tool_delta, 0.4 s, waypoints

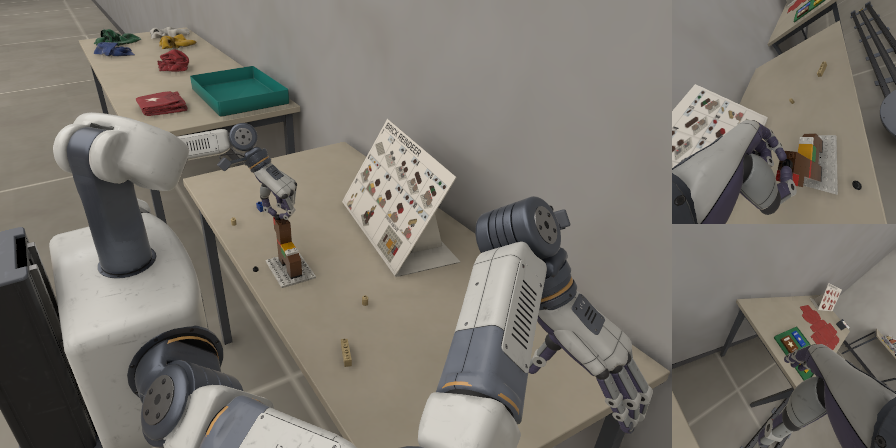R 291 524 455, 0 100 0, 80 0 -60, 96, tips 15 -12 123, 21 106 124, 4 106 125, -13 107 122, -28 104 102. L -161 710 1181, 0 100 0, -87 0 50, 3, tips 18 -32 107, 19 -57 109, 6 -44 66, -10 -42 59, -22 -40 53. Base. Camera 853, -1 53 85, 100 2 0

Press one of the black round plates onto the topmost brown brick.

R500500500 L497499502505495500497t500496497i501505497m500500500r500500500l501500500
